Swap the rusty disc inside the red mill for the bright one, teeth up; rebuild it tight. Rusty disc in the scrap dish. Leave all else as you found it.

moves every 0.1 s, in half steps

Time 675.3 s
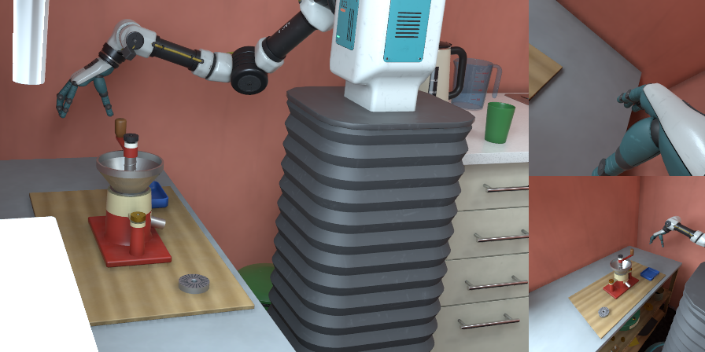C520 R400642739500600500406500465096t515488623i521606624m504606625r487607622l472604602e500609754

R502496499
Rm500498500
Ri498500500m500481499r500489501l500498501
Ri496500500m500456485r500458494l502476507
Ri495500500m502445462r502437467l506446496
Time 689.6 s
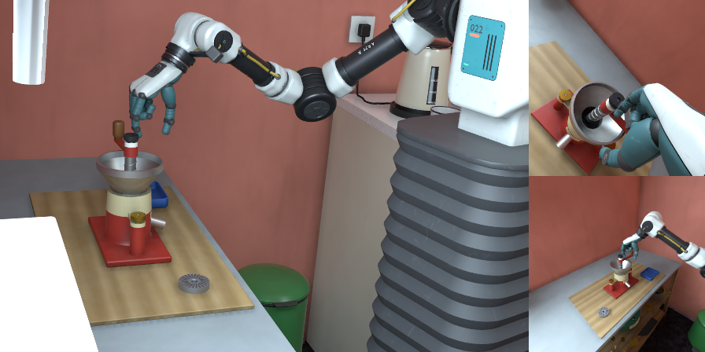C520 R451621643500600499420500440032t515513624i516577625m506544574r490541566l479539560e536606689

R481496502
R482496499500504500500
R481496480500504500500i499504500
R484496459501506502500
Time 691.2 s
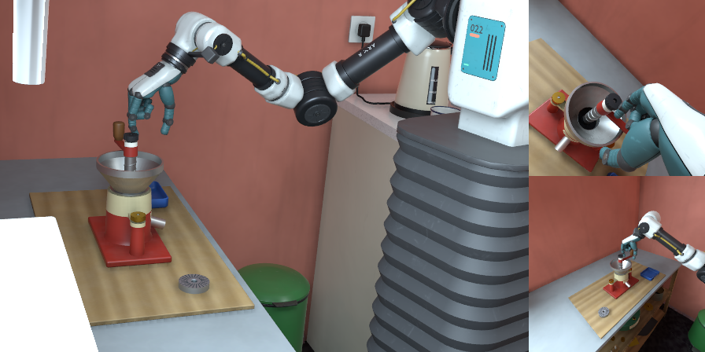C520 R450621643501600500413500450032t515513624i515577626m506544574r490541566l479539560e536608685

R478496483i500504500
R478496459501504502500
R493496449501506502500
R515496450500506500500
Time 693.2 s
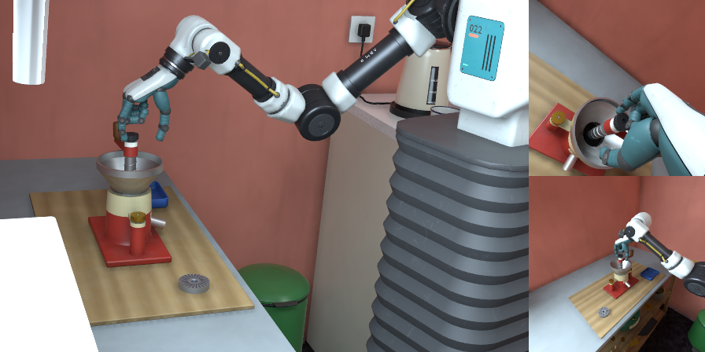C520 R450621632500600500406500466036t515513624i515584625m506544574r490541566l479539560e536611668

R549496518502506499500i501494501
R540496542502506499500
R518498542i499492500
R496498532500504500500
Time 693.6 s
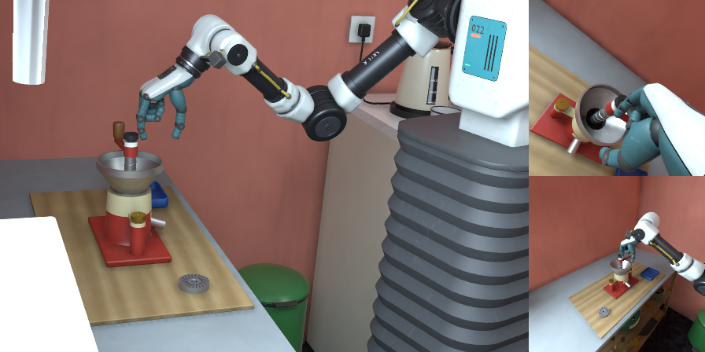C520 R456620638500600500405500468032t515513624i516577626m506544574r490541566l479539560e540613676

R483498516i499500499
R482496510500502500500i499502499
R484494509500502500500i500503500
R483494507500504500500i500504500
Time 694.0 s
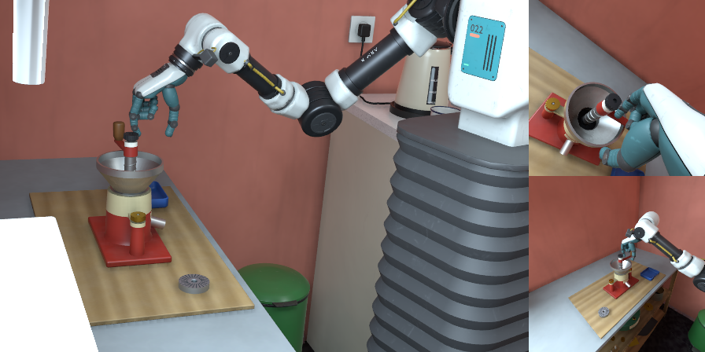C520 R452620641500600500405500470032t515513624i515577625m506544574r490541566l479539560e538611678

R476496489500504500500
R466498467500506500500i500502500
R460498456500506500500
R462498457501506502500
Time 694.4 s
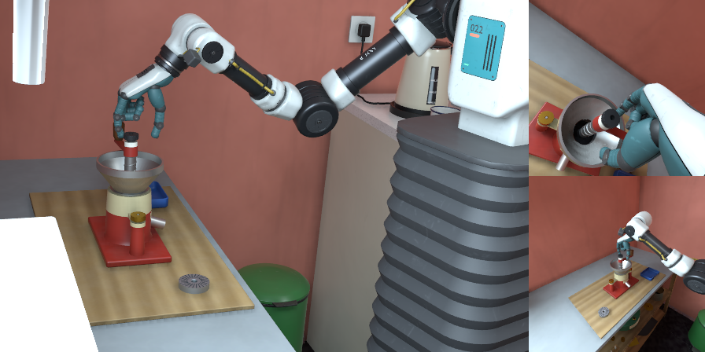C520 R445621635501600499403501474034t515513624i515581625m506544574r490541566l479539560e535609669

R477498473
R493496490i500499500
hold
hold
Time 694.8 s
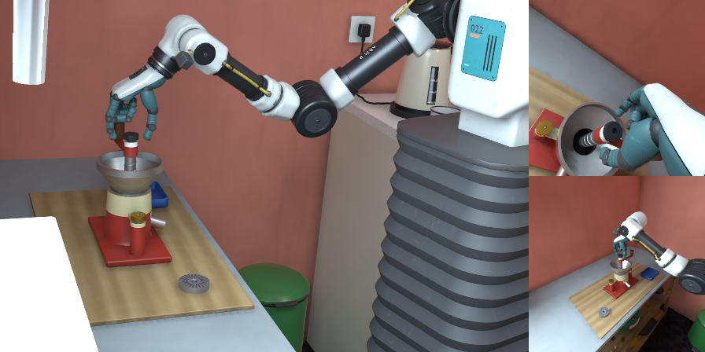C520 R443621633500600500403500475033t515513624i515580625m506544574r490541566l479539560e533608663

hold
R524496494500502500500
R545494489500504500500
R556494489500504500500
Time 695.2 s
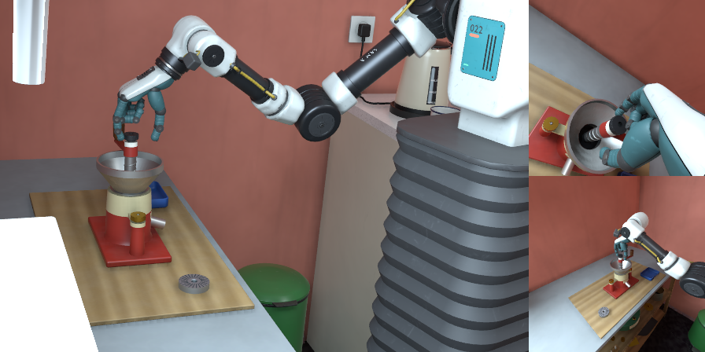C520 R448620632500600500403500477034t515513624i515581625m506544574r490541566l479539560e536610664

R556494493500504500500
R551498513499506498500
R542498536i500490500
R508498555502506499500i498490500
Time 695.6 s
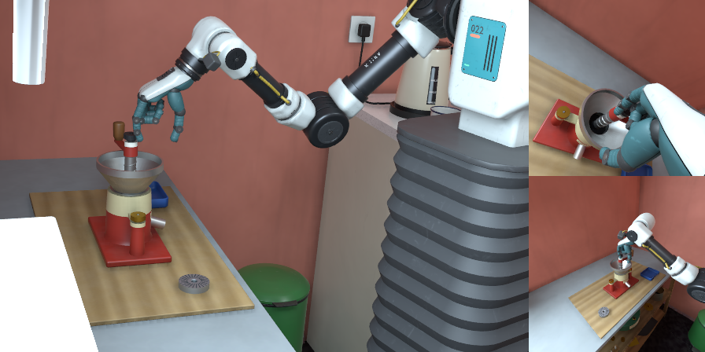C520 R456620635500600499402500479033t515513624i517578625m506544574r490541566l479539560e541615668

R471496554502508499500i498495499
R452498516500508500500i499499500
R457496475500506500500i500502500
R479496450500504500500i500503500
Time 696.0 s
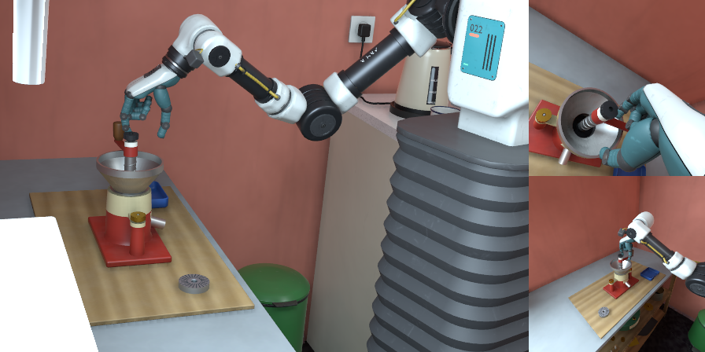C520 R448621638500600500401500484032t515513624i514577625m506544574r490541566l479539560e537611669

R499494448500504500500i500503500
R527494456500504500500i501501500
R545494474501506502500i502496500
R553496506i502493500
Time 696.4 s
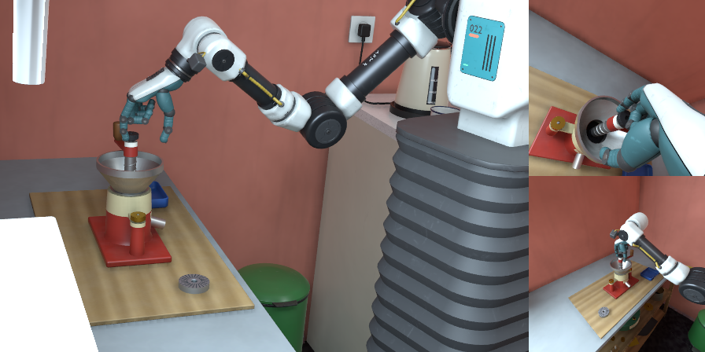C520 R452620630500600500401500487037t515513624i516587625m506544574r490541566l479539560e539613660

R545498535500504500500i501490500
R515498555502506499500i499490500
R478498555502508499500i499495500
R454498520500506500500i499500500
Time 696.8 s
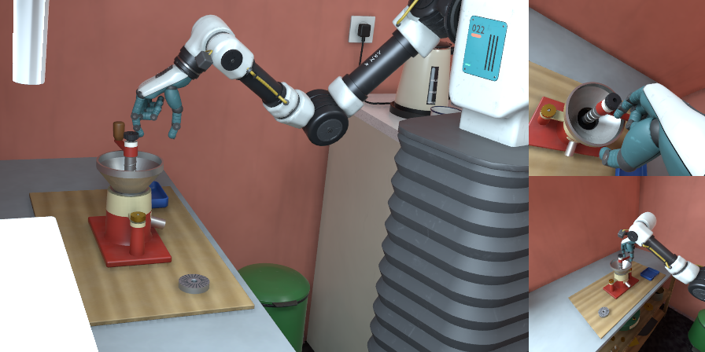C520 R453620639500600500400500491031t515513624i516576625m506544574r490541566l479539560e540614669

R455496480500506500500i499503500
R476494454500506500500i499504500
R498494449500504500500
R524496455500504500500i501501500
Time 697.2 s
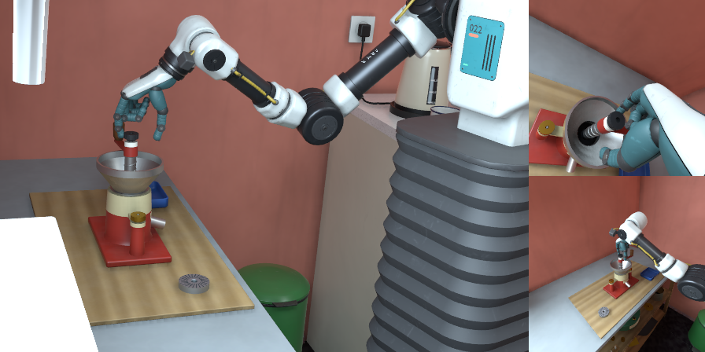C520 R448620632500600500400500495035t515513624i514584625m506544574r490541566l479539560e537611660

R543496473500504500500i501497500
R554496503500504500500i501494500
R550498531500506500500i500491500
R520498552i499490500
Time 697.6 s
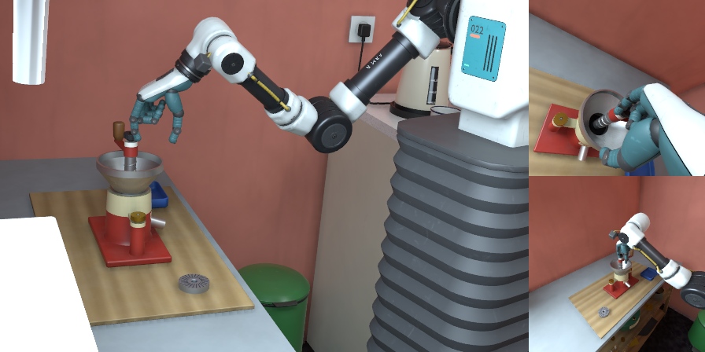C520 R456620632500600499400500497033t515513624i517578625m506544574r490541566l479539560e541615660

R484498559502508499500i497494500
R458498529502508499500i498500500
R453498487i499502500
R470496454501504502500i499503500
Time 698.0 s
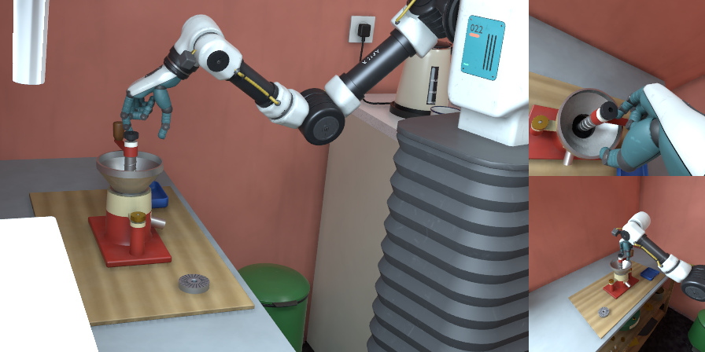C520 R448620637501600500400501502032t515513624i514577625m506544574r490541566l479539560e538612662

R493494449501506502500i500504500
R522496454
R543496473500504500500i502498500
R554496503500506500500i501496500
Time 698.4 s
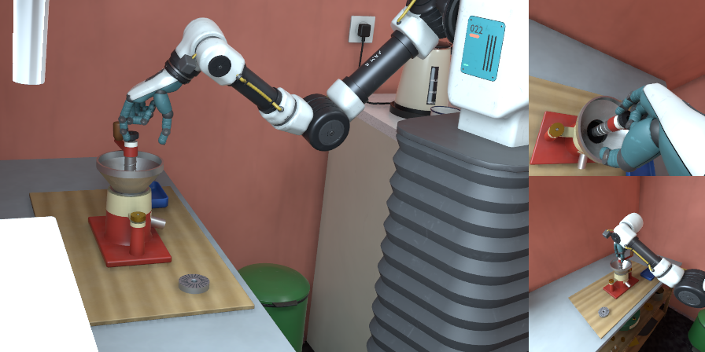C520 R452620628500600500400500505034t515513624i516581625m506544574r490541566l479539560e539612654

R549496529500506500500i500496500
R519498550500506500500
R486498554500506500500
R461498525500506500500i499502500
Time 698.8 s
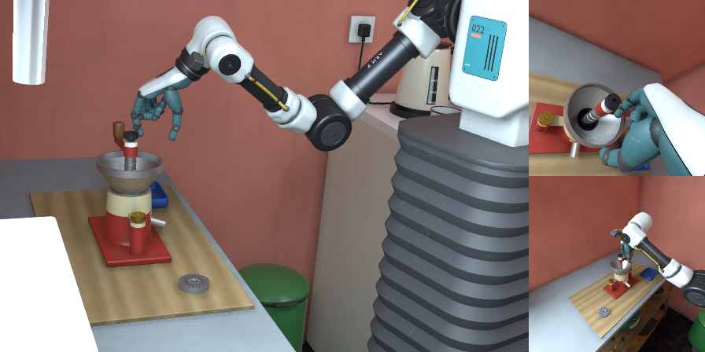C520 R453620637500600500400500509033t515513624i516578625m506544574r490541566l479539560e541614661

R450498491500506500500i499502500
R450496474502506499500
R455496476i500501500
R473496488501502502500
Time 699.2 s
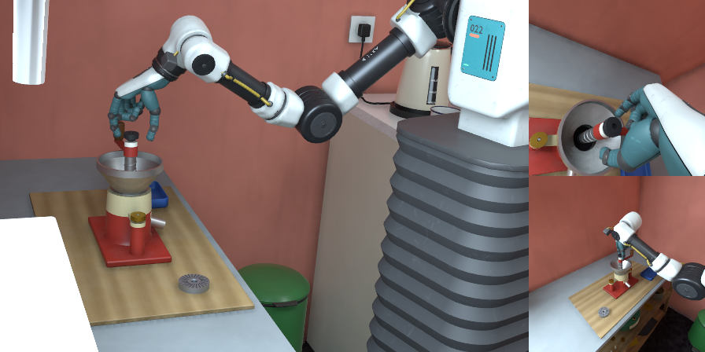C520 R443620633501600500401501512033t515513624i515580625m506544574r490541566l479539560e535609655

hold
hold
Rt500506500i500494500
Rt500512500i500488500
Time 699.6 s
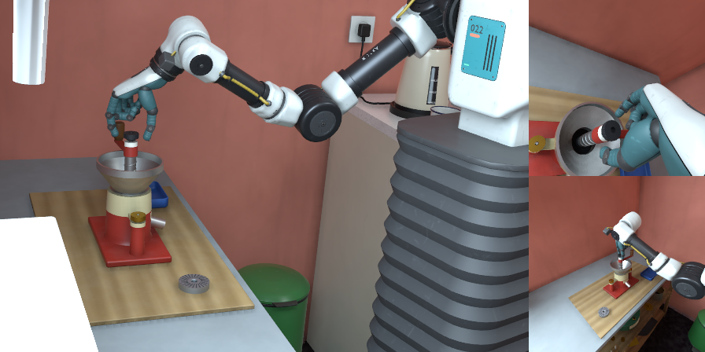C520 R443620634500600500401500512029t515516624i515577625m506544574r490541566l479539560e535608655

Rt500512500i500488500
Rt500511500i501488500
Rt500509500i500495500
Rt500498500i500495500
